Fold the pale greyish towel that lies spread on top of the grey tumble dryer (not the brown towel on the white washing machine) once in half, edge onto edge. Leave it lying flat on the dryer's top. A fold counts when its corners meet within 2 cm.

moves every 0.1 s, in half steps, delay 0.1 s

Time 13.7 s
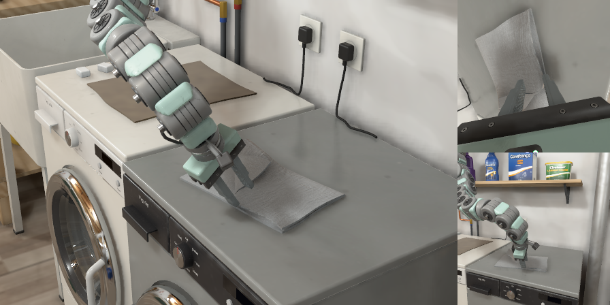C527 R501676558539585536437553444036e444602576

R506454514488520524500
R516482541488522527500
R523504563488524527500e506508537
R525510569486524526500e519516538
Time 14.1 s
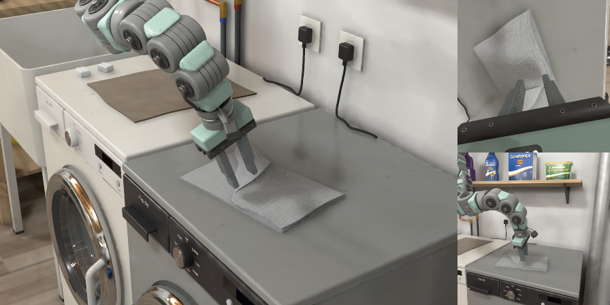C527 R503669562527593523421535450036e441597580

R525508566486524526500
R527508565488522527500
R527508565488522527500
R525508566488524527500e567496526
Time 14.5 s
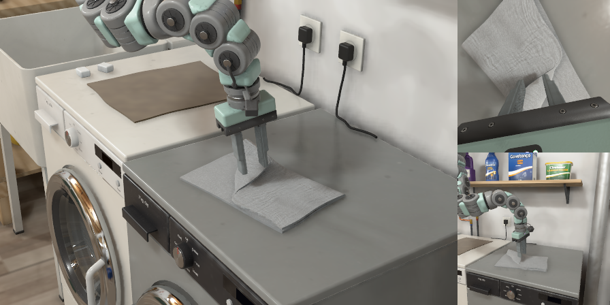C527 R508671576511599509409514462036e447598587

R523508566488524527500e574498527
R523506566488524527500e584502531
R521504553489518520500e571502527
R510502527495508511500
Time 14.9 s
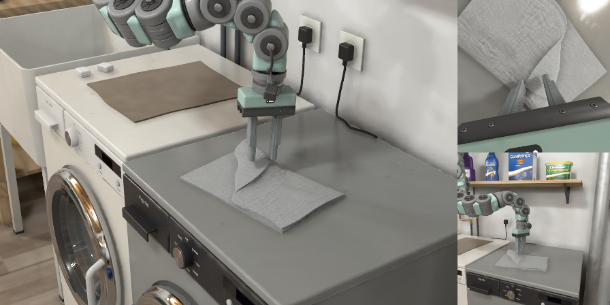C527 R513672590493600499403493478036e462598593

hold
hold
hold
R504516498
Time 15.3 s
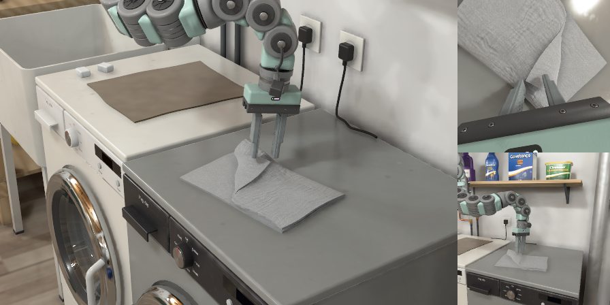C527 R514673592490599498403490480036e467598595

R508530497
R507534498500500500500
R504528498
R500520500
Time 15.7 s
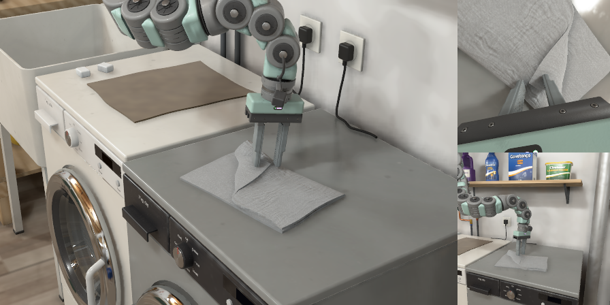C527 R515677592490599498403490480036e468601596

R500514500
hold
hold
hold
R500502500
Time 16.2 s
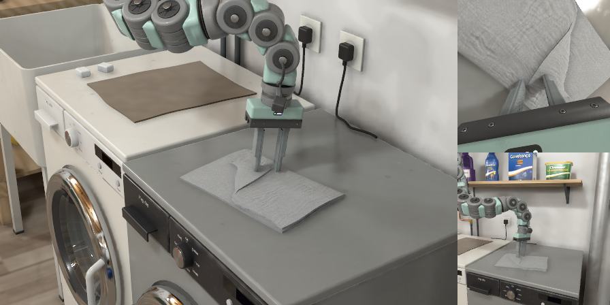C527 R515681592489599498403489480036e469602597

R500502500500500500493
hold
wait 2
R500502500500500500493
hold
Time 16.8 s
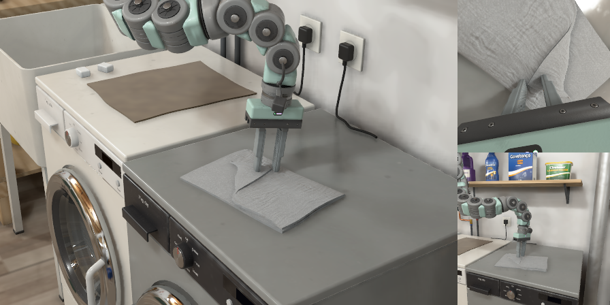C527 R515681591489599498403489480026e469602597

R501502501499500499495
hold
R501502501501500499500
hold
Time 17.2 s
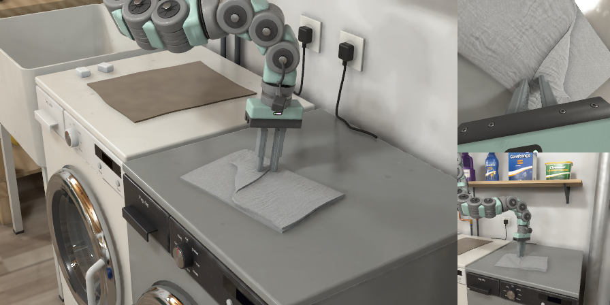C527 R515681591489599497403489480021e469602597

hold
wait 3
R501498501500500500497
R501494501
R500488500501500496500
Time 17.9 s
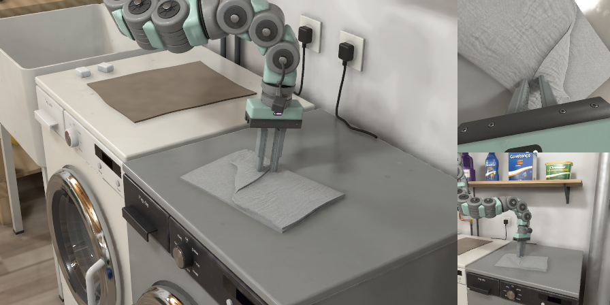C527 R515680591489599498403489480021e469602597

R496482499503500491497
R486472497504500487500
R480466498505500486497e440478481
R484476499505500489500
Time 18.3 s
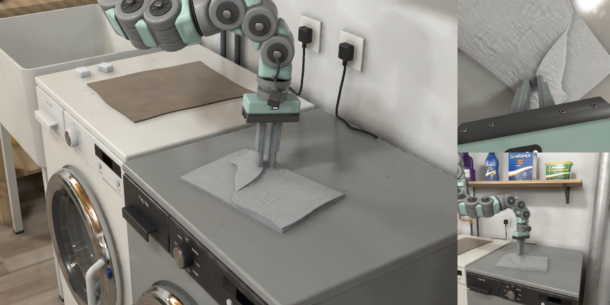C527 R514676591494600499402494480016e464601596

R494492500504500496497
R501500501501500499500
R500500500500500500497
hold
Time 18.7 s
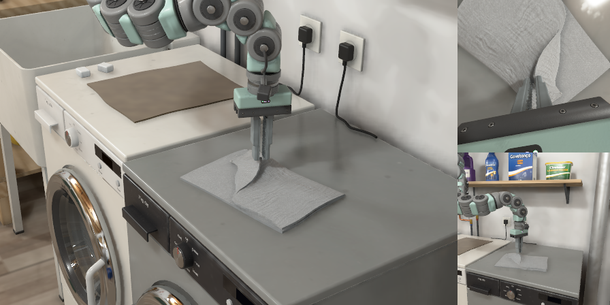C527 R512673591499600502402500480010e458599594

R500500500500500500497
R497498500
R476484496503500491500e450480491
R452468493507500481500e399470489
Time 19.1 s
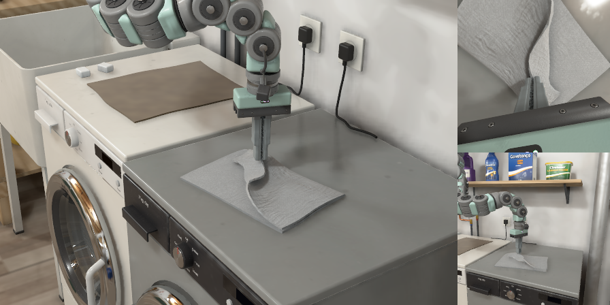C527 R512673591499600501402500480003e458598594

R426466490509500476500e368474498
R421476493512500473507e356482514
R415488493512500473500e356494534
R414502492512500470500e365524557
